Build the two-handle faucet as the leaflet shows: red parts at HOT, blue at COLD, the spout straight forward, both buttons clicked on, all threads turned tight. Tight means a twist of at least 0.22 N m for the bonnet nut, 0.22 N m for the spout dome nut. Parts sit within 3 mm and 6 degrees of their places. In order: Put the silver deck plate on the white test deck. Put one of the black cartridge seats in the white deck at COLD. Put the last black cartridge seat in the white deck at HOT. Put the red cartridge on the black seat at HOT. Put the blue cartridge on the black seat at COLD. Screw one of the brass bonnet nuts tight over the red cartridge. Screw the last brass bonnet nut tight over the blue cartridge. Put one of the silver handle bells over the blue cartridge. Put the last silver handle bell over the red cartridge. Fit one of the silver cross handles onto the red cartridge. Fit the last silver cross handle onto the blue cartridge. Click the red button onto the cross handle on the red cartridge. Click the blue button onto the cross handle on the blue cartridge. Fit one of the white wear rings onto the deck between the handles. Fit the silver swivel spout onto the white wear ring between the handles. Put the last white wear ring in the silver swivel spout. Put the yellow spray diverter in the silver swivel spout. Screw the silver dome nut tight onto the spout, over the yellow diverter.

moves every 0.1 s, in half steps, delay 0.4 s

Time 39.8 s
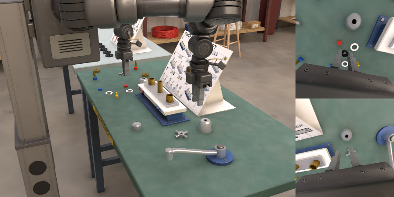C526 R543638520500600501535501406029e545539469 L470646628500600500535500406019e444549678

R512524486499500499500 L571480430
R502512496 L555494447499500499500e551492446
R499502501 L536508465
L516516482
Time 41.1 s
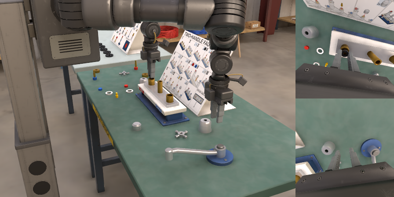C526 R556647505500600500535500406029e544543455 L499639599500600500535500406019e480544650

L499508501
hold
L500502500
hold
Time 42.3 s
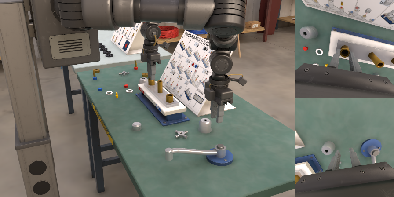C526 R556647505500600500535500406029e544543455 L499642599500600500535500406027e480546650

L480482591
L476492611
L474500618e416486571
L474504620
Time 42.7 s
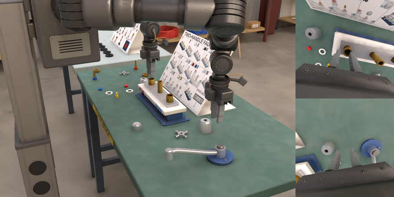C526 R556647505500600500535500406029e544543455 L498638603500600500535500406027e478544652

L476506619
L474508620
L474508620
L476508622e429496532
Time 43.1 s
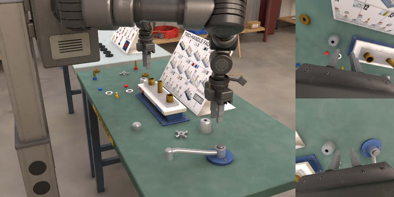C526 R555647505500600500535500406029e544543455 L493637627500600500535500406032e462540667

L474508620e436496525
L474508620e445496520
L476508619
L476510619
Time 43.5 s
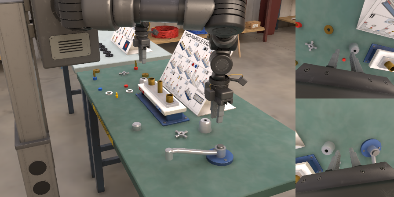C526 R556647505500600500535500406029e544543455 L488639653500600500535500406032e444540678

L476516616
L476522608
L480528591
L487532560
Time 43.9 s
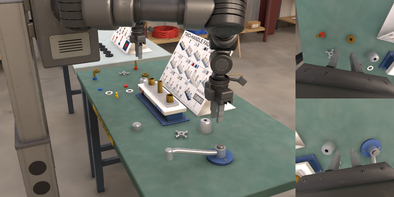C526 R556647505500600500535500406029e544543455 L483641679500600500535500406032e432540682

L496530528
L500520508
hold
hold
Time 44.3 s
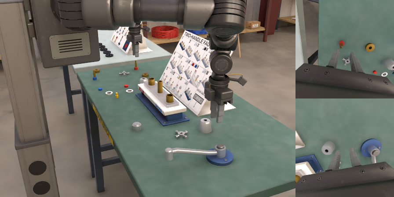C526 R555647505500600500535500406029e544543455 L478646700500600499535499406032e429543683

hold
L499516499
L500536497
L500546497
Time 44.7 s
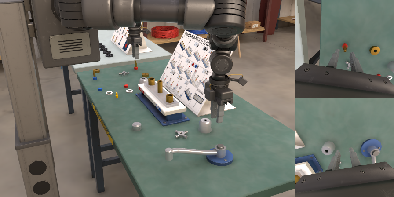C526 R556647505500600500535500406029e544543455 L478649702500600500535500406032e431546682

L501546499
L500538500
L500526500
L500512500
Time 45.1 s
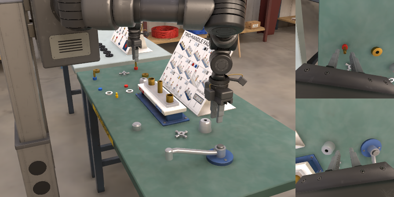C526 R555647505500600500535500406029e544543455 L478654702500600500535500406032e432548682

hold
L500500500
L500500500500500500468
hold
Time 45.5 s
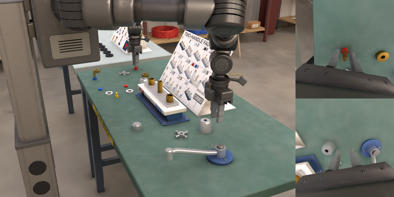C526 R556647505500600500535500406029e544543455 L478661702500600500535500406032e434553681

hold
hold
hold
hold
L502484485
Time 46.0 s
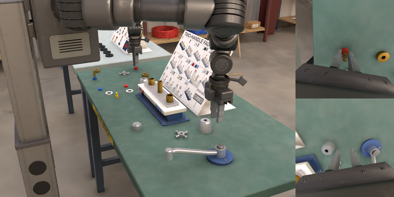C526 R556647505500600500535500406029e544543455 L478662702500600500535500406014e435553680

L507468466
L515462433e490466507
L519462402
L524464384
L526466377
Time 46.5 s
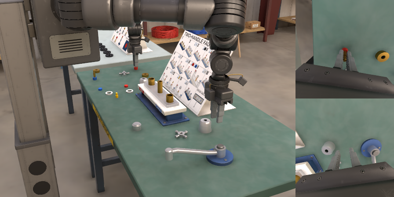C526 R556647505500600500535500406029e544543455 L478661701500600500535500406011e434552681

L527468375
L526468377e546486485
L526468374
L526468377
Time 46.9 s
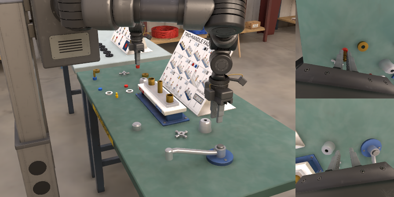C526 R555647505500600500535500406029e544543455 L482653683500600500535500406011e433547682

L527468375
L526468374
Re501500501 L524468378e586486449
L524468378e592480441
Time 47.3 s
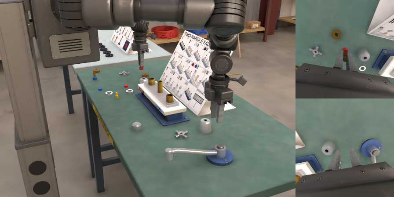C526 R556647505500600500535500406029e544543456 L488646656500600500535500406011e441544679

L524470378
L524472381
L520480400e571486430
L514492426e557474438
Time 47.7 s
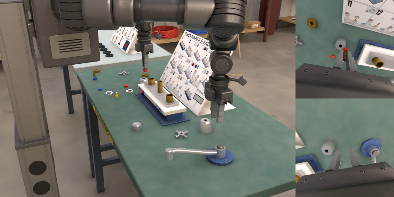C526 R556647505500600500535500406029e544543456 L493639629500600500535500406011e458542670

L508506458
L504514480
L500512494
hold
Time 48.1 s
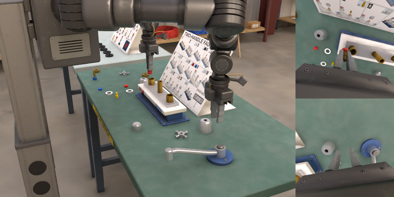C526 R556647505500600500535500406029e544543455 L498633605500600500535500406011e476539655

hold
hold
hold
hold
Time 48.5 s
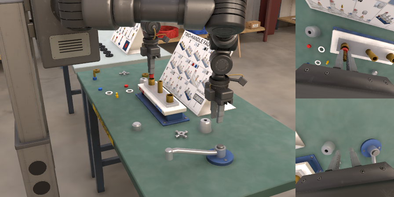C526 R556647505500600500535500406029e544543456 L499635599500600500535500406011e481538649

L500504500
L500508500
L500510500
L500512500
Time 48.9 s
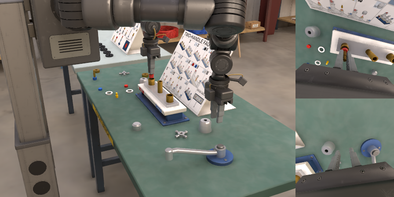C526 R556647505500600500535500406029e544543456 L499635599500600500535500406011e481538650

hold
hold
hold
L499508499
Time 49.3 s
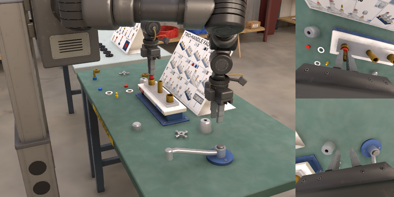C526 R556647505500600500535500406029e544543456 L499636599500600500535500406011e481539649

L499516499
L500516500
L500510500
hold
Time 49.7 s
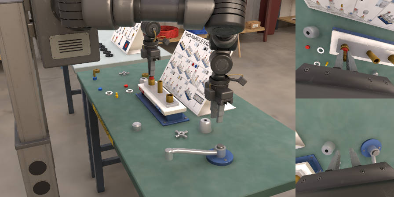C526 R556647505500600500535500406029e544543456 L499638599500600500535500406011e481540649

hold
hold
L500500500500500500510
L500500500500500500508
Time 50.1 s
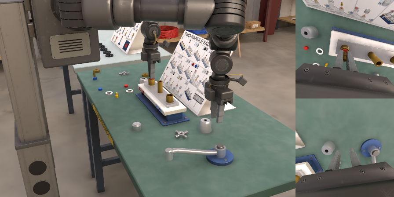C526 R556647505500600500535500406029e544543456 L499641599500600500535500406011e481543649

hold
hold
L500488500
L500468500
L499450501
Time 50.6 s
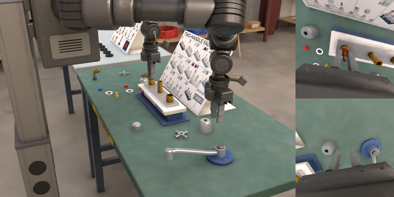C526 R556647505500600500535500406029e544543456 L499641599500600500535500406021e481543649

L494442503
L478446517500500500513
L454462539e461464541
L430480560
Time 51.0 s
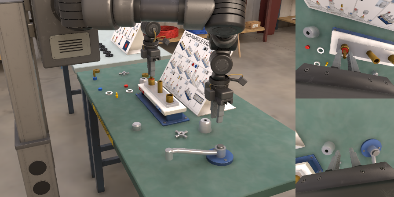C526 R556647505500600500535500406029e544543456 L499636599500600500535500406019e481540649

L413498574
L405512580
L405520580
L407524579
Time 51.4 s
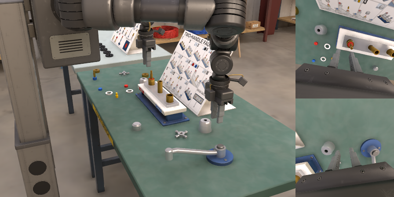C526 R556647505500600500535500406029e544543456 L493626604500600500535500406032e476532655

L407526579e378522562
L405528580e367520556
L407528579
L407530579
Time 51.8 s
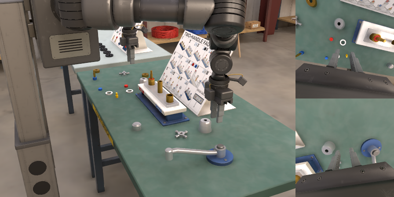C526 R555647505500600500535500406029e544543456 L473629622500600500535500406032e457534671

L407530579
L408528578
L409528575
L411530572
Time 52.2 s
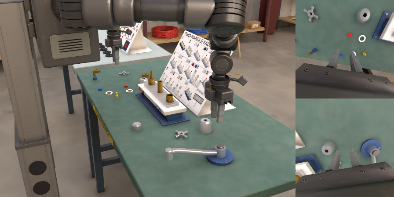C526 R556647505500600500535500406029e544543456 L453635639500600500535500406032e427539684

L419532568
L439532552
L464532532
L484524515
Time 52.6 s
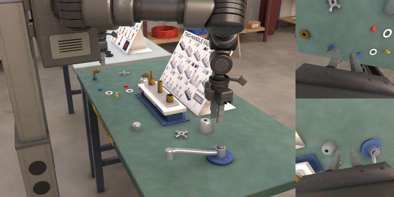C526 R556647505500600500535500406029e544543456 L433642655500600500535500406032e392543685

L497512506
hold
hold
hold
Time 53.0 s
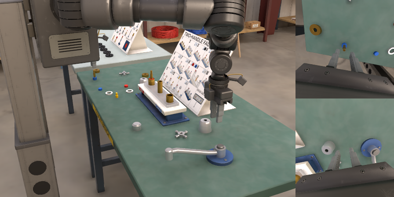C526 R555647505500600500535500406029e544543456 L422649665500600500535500406032e375544681

hold
L501516499
L502534496
L500544497
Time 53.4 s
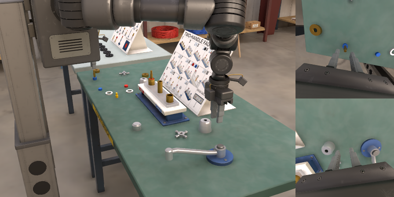C526 R556647505500600500535500406029e544543456 L422649665500600500535500406032e374544681

L500546500
L500538500
L499526499
L500512500
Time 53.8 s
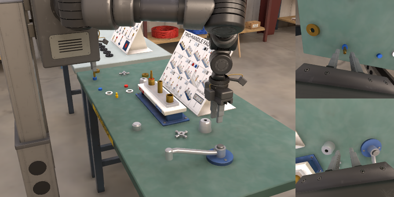C526 R556647505500600500535500406029e544543456 L422654665500600500535500406032e377545681

hold
L501500499
L501500499501500499468
hold
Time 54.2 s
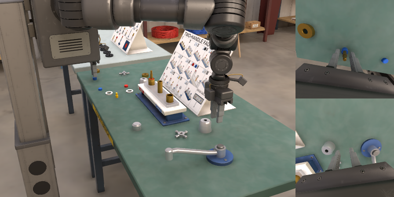C526 R556647505500600500535500406029e544543456 L422662665500600500535500406032e383546683

L500500500500500500500
hold
L500500500
hold
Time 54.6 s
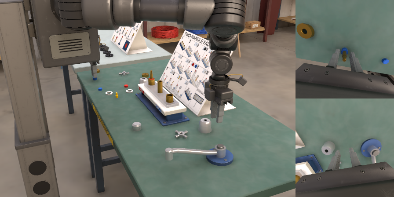C526 R556647505500600500535500406029e544543456 L422662665500600500535500406031e383547683

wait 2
L509484489
L521468473
L545462446
L566464421
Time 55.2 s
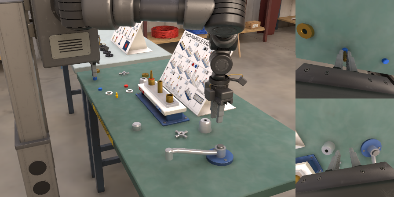C526 R556647505500600500535500406029e544543456 L422662665500600500535500406011e383547683

L580466406
L584470399
L584470399
L583470401
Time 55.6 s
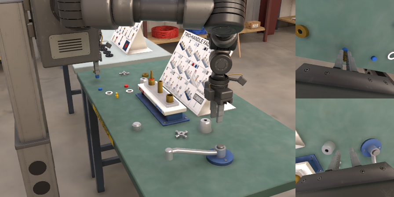C526 R555647505500600500535500406029e544543456 L429656657501600500535500406011e386547684

L583470401
L583470401
L583468401e671474418
L583468401e656462407
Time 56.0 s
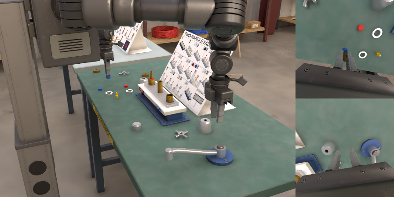C526 R556647505500600500535500406029e544543456 L447649636501600500535500406011e417550685

L581468399
L581470399
L583470401
L583470401
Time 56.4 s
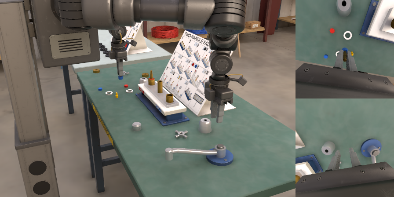C526 R556647505500600500535500406029e544543456 L462643617500600500535500406011e455548672

L581470402
L583472401e557474402
L583476401e550474401
L584480399
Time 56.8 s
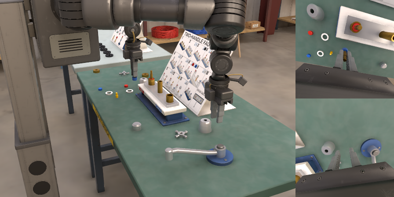C526 R556647505500600500535500406029e544543456 L482636593500600501535501406011e480542650

L583486401
L578498405e529494398
L565510425e520500415
L547522447e512512435
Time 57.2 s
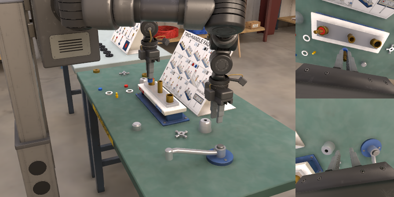C526 R556646505500600500535500406029e544543456 L500630572500600501535501406011e493537629

L524526473
L508526490
L501516501
hold
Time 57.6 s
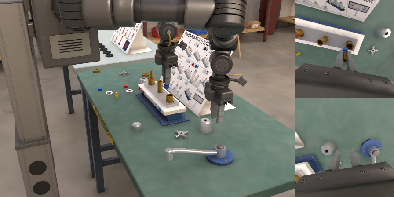C526 R556647505500600500535500406029e544543456 L515631553500600501535501406011e499535607

hold
hold
L500504500
L499508501
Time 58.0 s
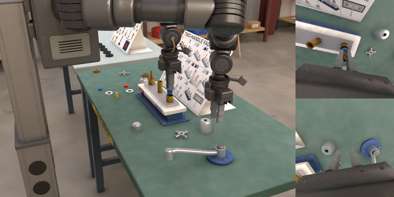C526 R556647505500600500535500406029e544543455 L517635551500600500535500406011e500539602

L499512501
L500512500
L500508500
hold
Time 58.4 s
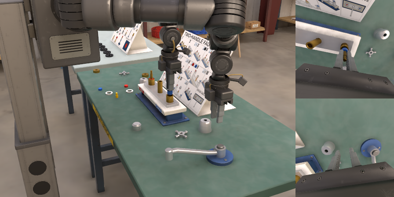C526 R556647505500600500535500406029e544543455 L517636551500600500535500406011e500539603

hold
hold
L500508500
L500514500
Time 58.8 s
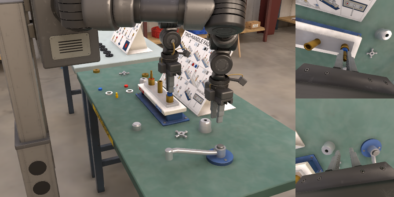C526 R556647505500600500535500406029e544543455 L517638551500600501535500406011e500541602

L500514500
L500510500
hold
hold
hold
